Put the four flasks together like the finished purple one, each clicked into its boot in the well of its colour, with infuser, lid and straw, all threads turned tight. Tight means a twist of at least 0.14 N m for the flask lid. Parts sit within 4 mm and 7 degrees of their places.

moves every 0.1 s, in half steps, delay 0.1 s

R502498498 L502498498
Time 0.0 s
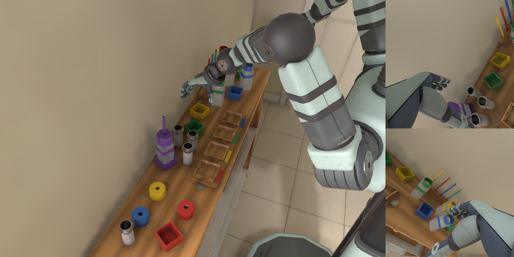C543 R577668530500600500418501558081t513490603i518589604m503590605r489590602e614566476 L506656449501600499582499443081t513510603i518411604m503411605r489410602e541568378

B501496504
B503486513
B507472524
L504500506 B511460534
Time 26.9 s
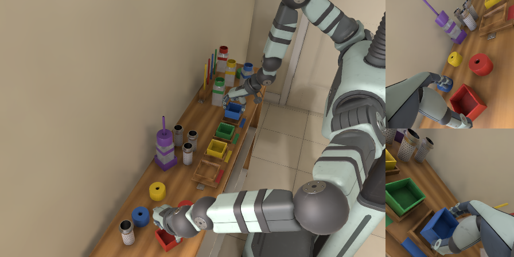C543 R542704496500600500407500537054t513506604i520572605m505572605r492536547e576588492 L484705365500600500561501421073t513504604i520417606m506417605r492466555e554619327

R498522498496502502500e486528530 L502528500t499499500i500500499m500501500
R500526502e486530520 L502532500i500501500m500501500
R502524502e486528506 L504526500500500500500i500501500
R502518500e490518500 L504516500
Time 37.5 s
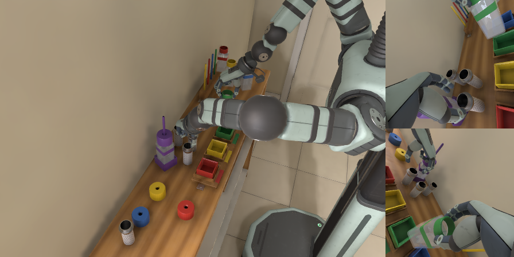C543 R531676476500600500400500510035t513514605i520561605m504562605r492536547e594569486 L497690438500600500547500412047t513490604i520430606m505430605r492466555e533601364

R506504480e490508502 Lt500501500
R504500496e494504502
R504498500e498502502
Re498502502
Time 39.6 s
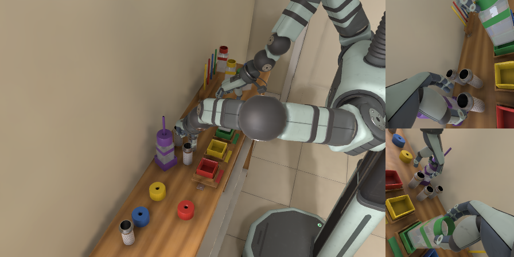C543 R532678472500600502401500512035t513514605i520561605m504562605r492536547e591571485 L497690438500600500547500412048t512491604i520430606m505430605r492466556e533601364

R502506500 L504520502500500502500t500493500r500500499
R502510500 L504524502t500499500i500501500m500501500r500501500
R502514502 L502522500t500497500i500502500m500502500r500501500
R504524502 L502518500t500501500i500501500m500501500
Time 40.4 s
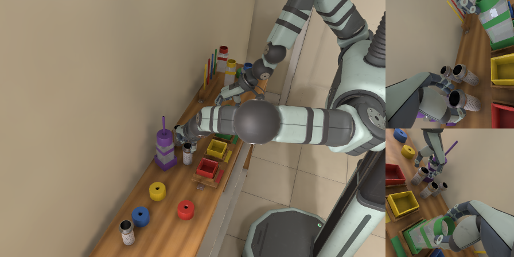C543 R531687472500600502401500512035t513514605i520561605m504562605r492536547e584577487 L497697438500600500547500412042t512488605i520433606m505433605r492466555e531605365

R504516500e486516502
R506518500e486516500
R506524502
R504524502
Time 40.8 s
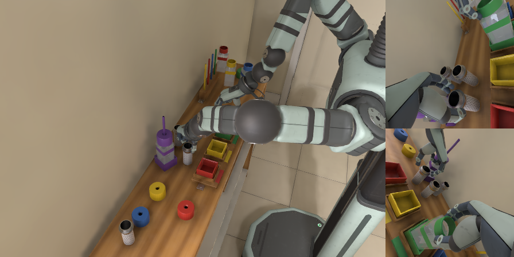C543 R531688472499600502401499513034t513514604i520560605m504561604r492536547e582579487 L498697438499600500547500412043t512488605i520433606m505433605r492466556e531605365

hold
R506520502
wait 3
L498498502
L498498504
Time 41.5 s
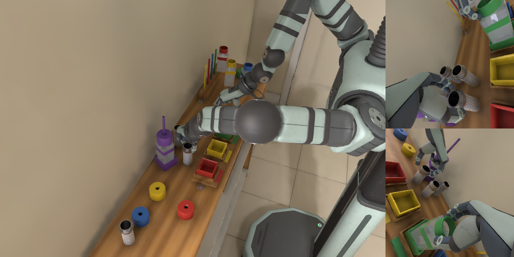C543 R531689472499600502401499513034t513513604i520559604m504560604r492536547e582579487 L497697438500600500547500412043t512488605i520433606m505433605r492466556e531605365

hold
hold
hold
R506510502t501515498i499494499m501494499 Lt500496500i500504500m500504500
R504500502500500500500t501500500i500499500m500499500 Lt500495500i500505500m500505500
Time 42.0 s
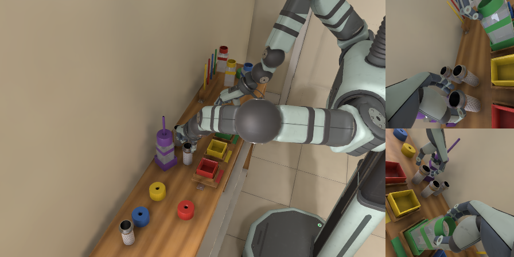C543 R531689472499600502401499513035t513513604i520559604m504560604r492536547e582579487 L497697438499600500547500412043t512488605i520433606m505433605r492466556e531605366

R502498502t500499500i500501500m500500499 Lt500495500i500505500m500505500
Rm499500500 Lt500495500i500506500m500505500
R506498500t500501500i500501500m500501500 Lt500496500i500506500m500505500
R506494500t499500500i500501500m500501500 Lt500496500i500506500m500505500
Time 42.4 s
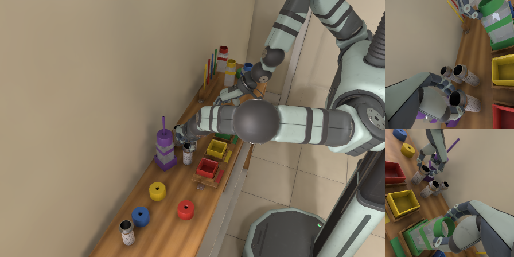C543 R531688472499600502401499513039t513510604i520561604m504562604r492536547e583578487 L497697439500600500547500412030t513483605i520440606m505439605r492466556e531605365

R504482502t500496500i500505500m500505500 Lt500501500i500501500m500505500
R504470504t500493500i500510501m500510501r500499504 Lm500505500
R508470522t500493500i500512501m501511501 Lt500496499i500504499m500501499
R512478544t500496500r500500505 Lt501490498i500506499m500501499r500500499
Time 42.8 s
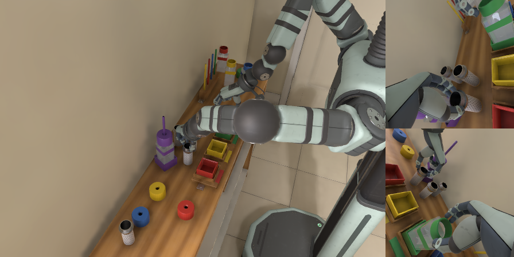C543 R531684473499600502401499512051t513506604i520568605m504569605r492535549e586575489 L497697438500600500547500412028t512484605i520442606m505444606r492466556e531605365

R518486580500498500500t500499500r500499505 Lt501487498i499507499m500502499r500500497
R525490610500496500500 Lm500503499
R529492626500496500500r500499503 Li499507498m500504499
R529496626500494500500 L504498502500500500500r500500498
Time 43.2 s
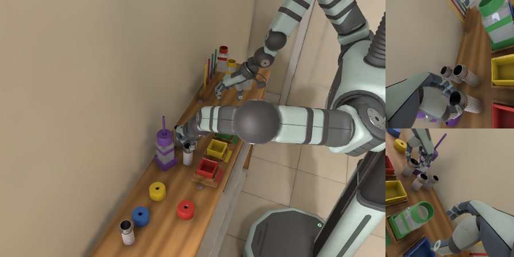C543 R535681492499600502401499511059t513504604i520574605m505574605r492534554e595573508 L497697438500600500547500412026t512481605i520443606m505443605r492466553e531605365

R525500624500492500500 L504488500r500500498
R523502626500490500500 L504474500r500500498
R521504626500486500500 L518458502t501488497r500500498
R517506628500484500500 L534442506i499507498r500500498
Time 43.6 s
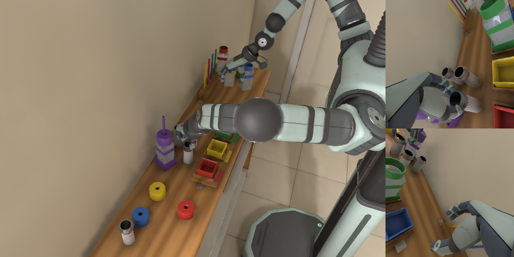C543 R540682519499600502400499505059t513504604i520574605m505574605r492534555e609578530 L497694439500600500547500412026t512482605i520443606m505443605r492466551e532602364

R513504626500482500500 L554422514t502488497m500504498r500500498
R511502626500480500500 L570406522i499508498r500499498e532446490
R515500622498482500500 L574402534500500498500t502487497m500505498
R517498618498488500500 L570404546t502486497i499509498r500499499
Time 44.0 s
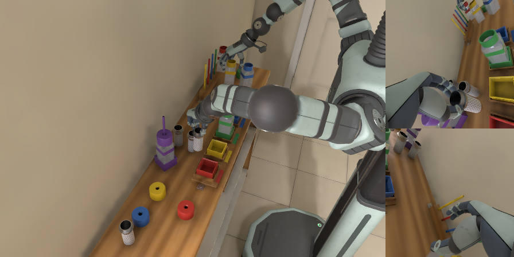C543 R543683546499600501400499491059t513504604i520574605m505574605r492534555e618586542 L510676442499600500547500412025t512481604i520443606m505444605r492465548e539590362

R514500592500492500500 L562416564r500499499
R510504564 L558428582
R504502530 L558452594
R502500508 L558474596
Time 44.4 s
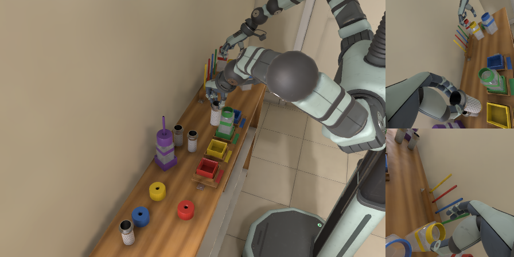C543 R545684565499600500401499486059t513504604i520574605m505574605r492534555e619591546 L523659458500600499547500412025t512481604i521443606m505444605r492464547e545578377

L550492572502500500500
L540504544
L524506520
hold
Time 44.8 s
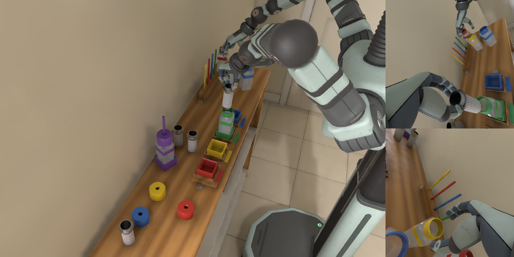C543 R545684565499600500401499486059t513504604i520574605m505574605r492534555e619590546 L533658472500600500547500412025t512481604i521443606m505444605r492464547e547575389

hold
R502498496
hold
hold
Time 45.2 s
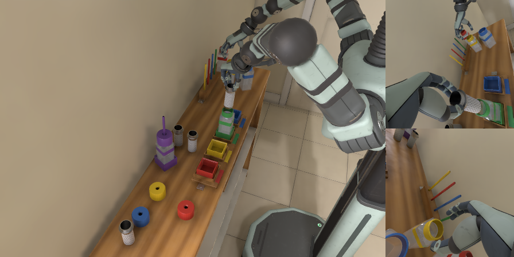C543 R545684565499600500401499486059t513504604i520574605m505574605r492534555e620590546 L533659472500600500547500412025t512481604i521443606m505444605r492464547e547575389

R502498496 L502498494
R500498494
hold
hold
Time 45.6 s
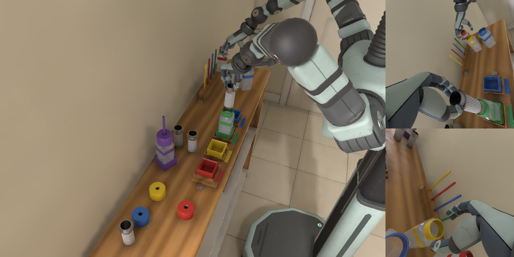C543 R545684564499600500401499486059t513504604i520574605m505574605r492534555e619590545 L533659472500600500547500412025t512481604i521443606m505444605r492464547e547575389

R502498496
hold
R502504496t500501500 L500502496502500498500
R502514496500500498500t500505500i499498500m500498500 L498510494504500496500
R500524496t500502500i500499500m500499500 L496518494504500496500
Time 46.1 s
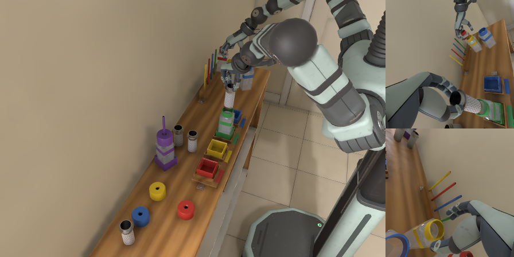C543 R546685564500600500401500486058t513504604i520574605m505574605r492534555e619591546 L533659472501600501547500412025t512481604i521443606m505444605r492464547e546576388

R498532496t500502500i500499500m500499500e488526512 L498520496
R500532498t500507500i500496500m500496500r500500499 L502528498e480520506
R502524498t500501500i500499500m500499500r500499500 L504540498
R502512496t500499500r500500501 L502550498
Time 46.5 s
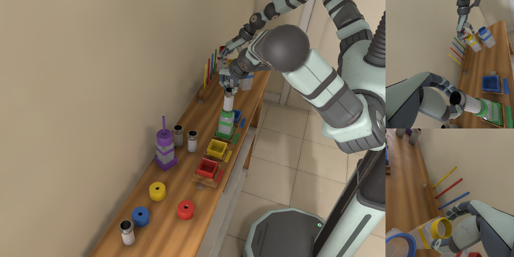C543 R545692564500600500401500486050t513509605i520571605m505571605r492534555e617595548 L533665472503600502547501412025t512481604i521443606m505444605r492464547e542580389

Rr500500501 L500558496
L500556496
L502552496
L502542498
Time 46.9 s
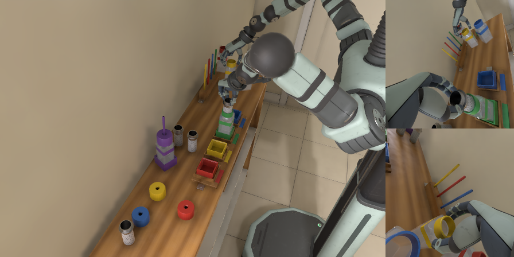C543 R545693564500600500401500486053t513507605i520572605m505572605r492534556e617596548 L532677472503600502547501412025t512481604i521443606m505444605r492464547e537586393

L502526496
L502512496
Lt503486497i498510497
hold
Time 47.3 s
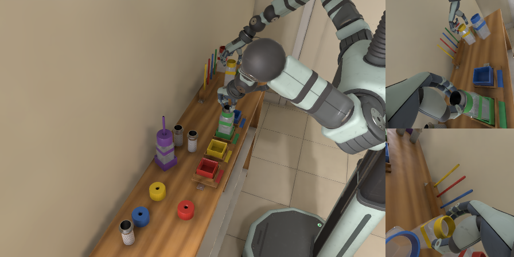C543 R545693564500600500401500486053t513507605i520572605m505572605r492534556e617596548 L533682472502600502547501412025t512481604i521443606m505444605r492464547e536589395

hold
hold
Rt500504500i500497500m500497500 L500498498t501493499i499505499m500502500
Rt500505500i500495500m500495500 L502496498t499500500i501500500m500499500
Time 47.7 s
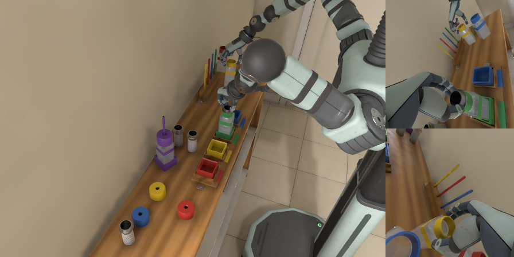C543 R545693564500600500401500486052t513508605i520571605m505571605r492534556e617596548 L532682472503600502547501412026t513482604i520443606m505444605r492464547e536589394

Rt500505500 L502496498i500499500
Rt500504500i500495500m500495500 L502494498t500501500
Rt500504500i500495500m500495500 L502488498i500499500m500499500
Rt500504500i500495500m500495500 L500480494t501501500i500499500m500499500
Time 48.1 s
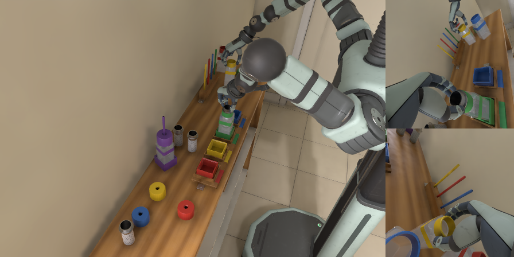C543 R545693564500600500401500486040t513513605i520565606m505565605r492534556e617596548 L533681472503600502547501412029t513484605i521442606m505442605r492464547e536588394

Rt500501500i500495500m500495500 L488474482t500505500i500495500m500495500
Ri500499500m501500500 L472472464t500507500i500491500m500491500r500501504
Rt501511498i499495499m500496499r500500499 L450476436500496500500t500508500i499490500m500490500r500502505
Rt501522495i499491498m500492497r500500497 L432484414500492500500t500504499r500502506
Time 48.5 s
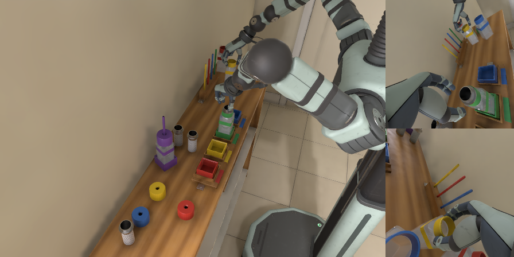C543 R545693564500600500401500486038t513513605i520563606m505564605r492534556e617596548 L526676465502600502548501412043t513490605i520433606m505434605r492465550e537586384

Rt502528492i499487497m499487496 L426496400500488502500t500501499m500496500r500501504e498520404
Rt502526493 L429506396498486502500t499500500r500500503e502526410
Rt502527493i498485497m500486496r500500498 L435512394496486502500r500500502e508526416
R502496500r500500498 L435512394498486502500
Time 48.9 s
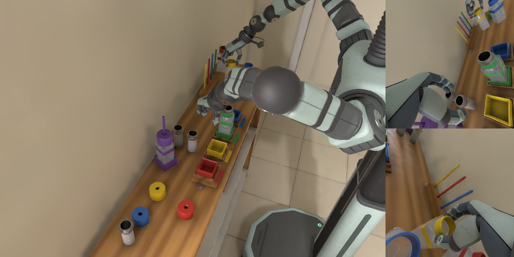C543 R545693564500600500401500486035t513515604i520562605m505563605r492534553e617596548 L511676443501600501556501417048t512491604i520430606m505430605r492466555e538590364

R502486500t502527492r500500498 L435508394498488502500
R500474494 L440506398498492502500
R494466478i499486496r500500498 L452506420
R486462458500502500500 L468506446500498500500
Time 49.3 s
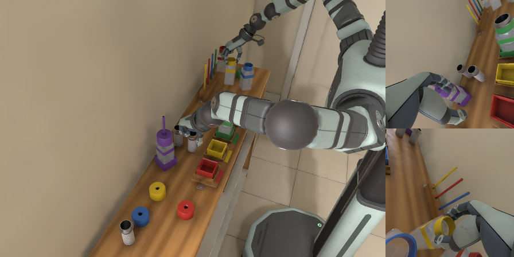C543 R545688562500600500401500486035t512515604i520561606m505563605r492534550e618593546 L498678423500600501561501421048t512491604i520430606m505430605r492466555e543596348

R472456430500504500500 L484502474
R462452406500506500500t503527492r500501498
R455454396500508500500
R451456392500506500500 L502500498
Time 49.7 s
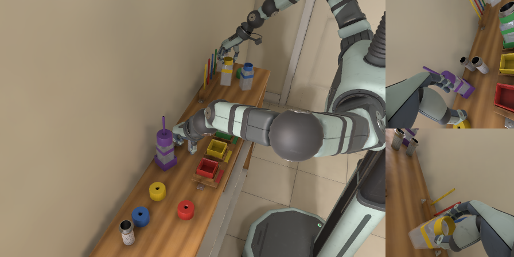C543 R536679544500600500400500490035t512515604i521561605m505563605r492535548e613583538 L495679420500600501562500421048t512491604i520430606m505430605r492466555e543597347

R449458390500506500500
R451462392500506500500r500501499
R451464388500506500500e452476438
R451464388500506500500e452480434
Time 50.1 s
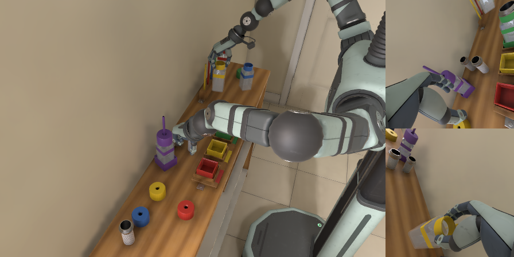C543 R525670520500600500400500495035t513515604i521561605m505563605r492536547e604576525 L495679419500600501562500421048t512491604i520430606m505430605r492466555e543597347

R453468390500506500500e454484428
R455470388500506500500e456488424
R459474384500506500500
R467478384500506500500
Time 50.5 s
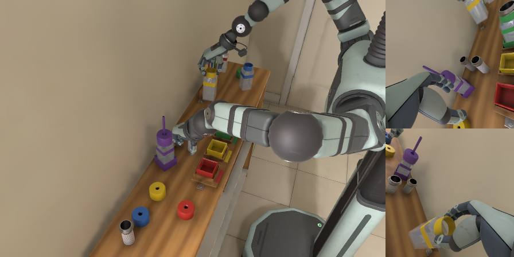C543 R514664496501600501400501499035t513515604i521561605m505563605r492536547e595573508 L495679419500600501562500421048t512491604i520430606m505430605r492466555e544597347

R475484382500506502500
R483488378500506502500
R501500378498506500500
R521514384498506500500
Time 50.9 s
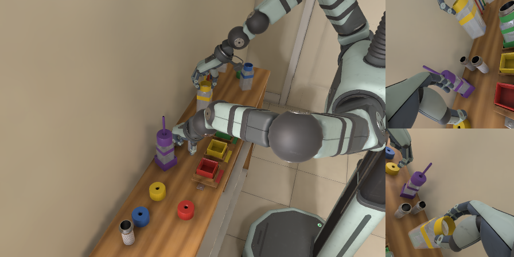C543 R510662469501600500400501504035t513515604i521561605m505563605r492536547e589572490 L495679419500600501562501421048t512491604i520430606m505430605r492466555e544597347

R541534396500506502500
R558550416500506502500e478520456
R554556446500504500500e464534494
R538552474t504528492e460540510
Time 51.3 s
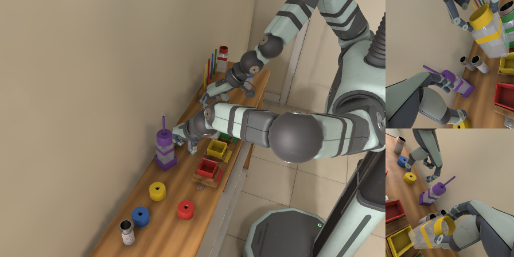C543 R520672450500600501400500508035t513515604i521561605m505563605r492536547e585576481 L495679419500600501562501421048t512491604i520430606m505430605r492466555e543597347

R518534492e474528508
hold
R504498500
hold
